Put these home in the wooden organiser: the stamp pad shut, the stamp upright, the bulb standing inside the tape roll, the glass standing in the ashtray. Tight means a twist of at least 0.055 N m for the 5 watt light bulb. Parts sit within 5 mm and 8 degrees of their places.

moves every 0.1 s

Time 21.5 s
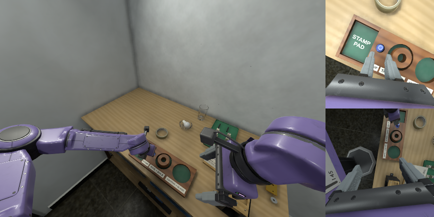C538 R532585285466591522530489595094e630546246 L487648341513591539595500467028e403570299 E506538

hold
L500500500
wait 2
R500500501500501500500
R501498504499504502500
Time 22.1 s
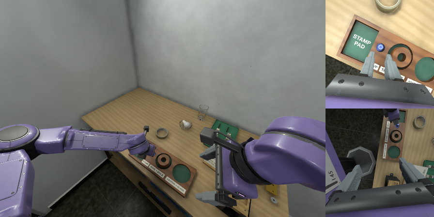C538 R532585285466591522531489595094e630545246 L487648340513591539595500467028e403570299 E506538

R503495512496510505500
R506491521493519509500
R510488532490528513500e504511502
R516486543486537516500e505514503
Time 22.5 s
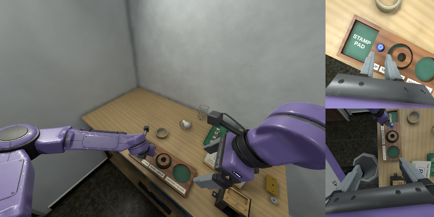C538 R534582293461589523553501585094e631547246 L487648340513591539595500467028e403570299 E506538

R524486553483545519500e506517503
R535489562479552522500e507519501
R547495568475559524500e508521500
R560504572472565525500e509523498
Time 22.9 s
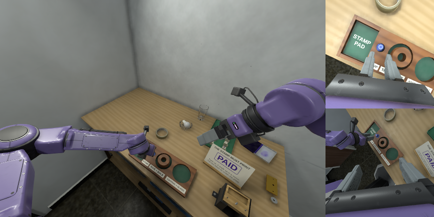C538 R546579314453584526586537534094e633554247 L487647340513591539595500467028e403570299 E506538

R573515572469570526500e508524497
R586526569467573526500e508524495
R597538561466575525500e508524493
R606548551466576524500e507522492
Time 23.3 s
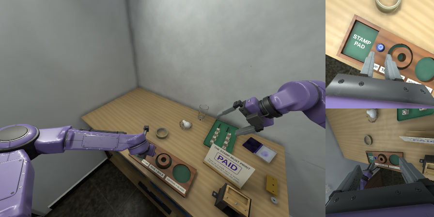C538 R575588337454582533561557445094e636562246 L487647340513591539595500467028e403570298 E506538

R611557537466576522500e507523489
R613563523468574520500e506522489
R610565509470570518500
R604565497473566515500
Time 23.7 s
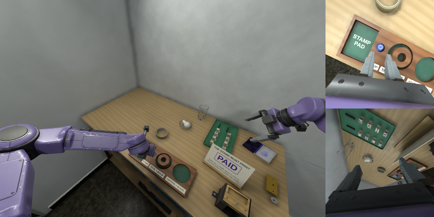C538 R613609345464586536481531407094e638569242 L487647340513591539595500467028e403570298 E506538

R594560487476560512500
R582553480479552509500
R568544478483543507500
R553535479487534505500
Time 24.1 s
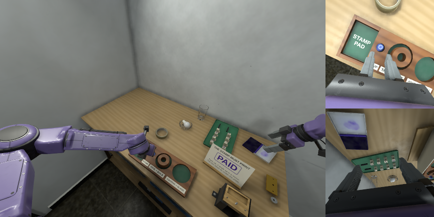C538 R640626339475591533428505431094e639573239 L487647340513591539595500467028e403570299 E506538

R537524484491524503500
R521514490495514501500
hold
hold
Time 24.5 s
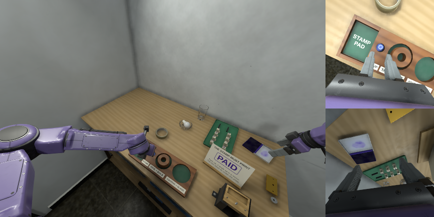C538 R647631336479593531417500444094e639574237 L487647340513591539595500467028e403570299 E506538

hold
hold
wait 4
R502507502500500500483
R504517504500500500460
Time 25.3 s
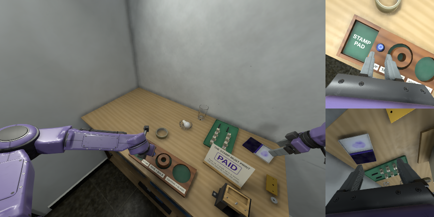C538 R648632336479593531417500444083e639574238 L487647340513591539595500467028e403570299 E506538

R507531506499500500462
R510540508500500500476
R511546509
R511546508500500500500e496510521
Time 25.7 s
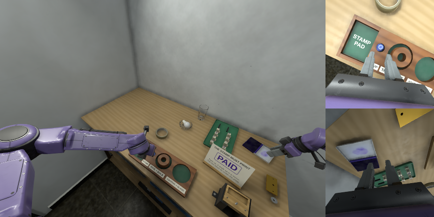C538 R651646339478593531418500443030e638575243 L487647340513591539595500467028e403570299 E506538

R509539507
R507530504
R504517503
hold
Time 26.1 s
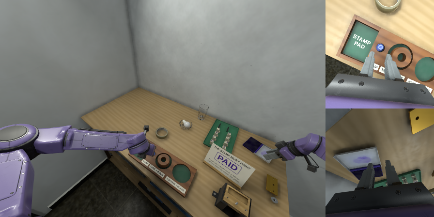C538 R653655340478593530418499443030e637577249 L487647340513591539595500467028e403570298 E506538

hold
hold
R500509499500500499490
R501517498500499499484
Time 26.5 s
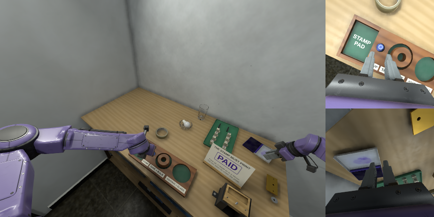C538 R653657340479593530418500443014e637578249 L487647340513591539595500467028e403570299 E506538

R501523498
R501521499
R500514500501500500500
R500507500
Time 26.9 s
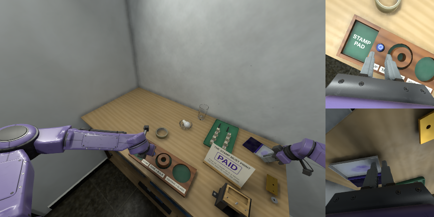C538 R653663340479593531418500443014e636580251 L487647340513591539595500467028e403570298 E506538

hold
R500500499
hold
R500500500500500500486
hold
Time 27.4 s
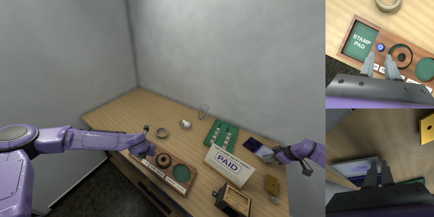C538 R653663340479593531418501443006e636580251 L487647340513591539595500467028e403570299 E506538

hold
hold
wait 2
R499488499
R497475497
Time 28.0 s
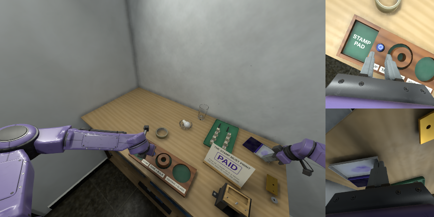C538 R653662340479593531418500443001e636580251 L487647340513591539595500467028e403570298 E506538

R494457494
R489445489
R486438486
R483436483
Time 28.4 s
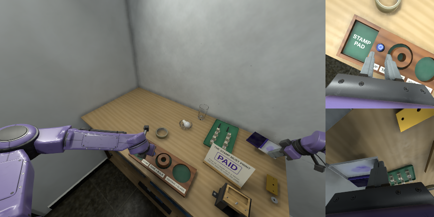C538 R650644336479593531418501443001e639576242 L487647340513591539595500467028e403570299 E506538

R482437482
R482439482
R484448485
R488460488
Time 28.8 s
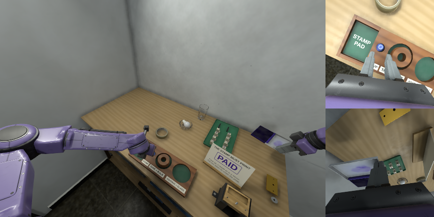C538 R644624331479593531418501443001e640576232 L487647341513591539595500467028e403570299 E506538

R493476493
hold
hold
hold
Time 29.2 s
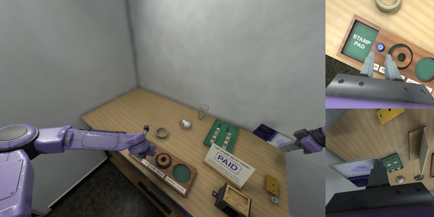C538 R643620329479593531418501443001e640576230 L487647340513591539595500467028e403570298 E506538

hold
B496500491
B490500476
R501499497 L501499499 B483501457
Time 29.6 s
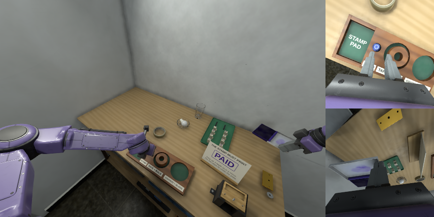C538 R643620329479593530418500443001e640576232 L487647340513591538595500467028e402570297 E506538

R502499495501500500500 L502498497 B477501443
B474502434
L501499498 B472502432
B473502434
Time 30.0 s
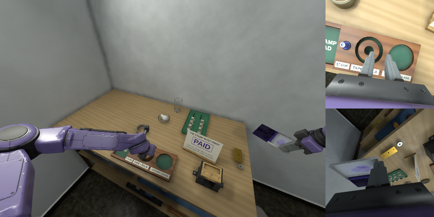C538 R643620329479593531418501443001e639576234 L487647340513591539595500467028e401570298 E506538

B476501443
B482501455
B488501470
R499500503 L499501502
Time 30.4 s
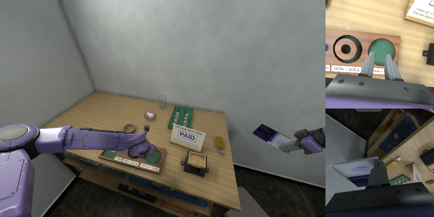C538 R643620329479593531418501443001e640576231 L487647341513591539595501467028e403570299 E506538

R498500504 L498501502 B499500503
B500500515
B500500524
L498499499 B500500533
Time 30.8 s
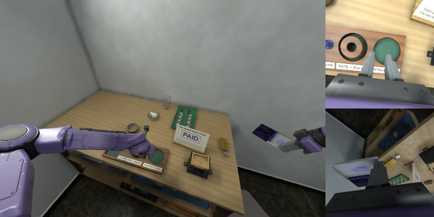C538 R643620329479593531418501443001e640576228 L487647340513591539595500467028e404570300 E506538

R499499500 B500500542
B500500551
B500500559
R498499501 L498501500 B500500566
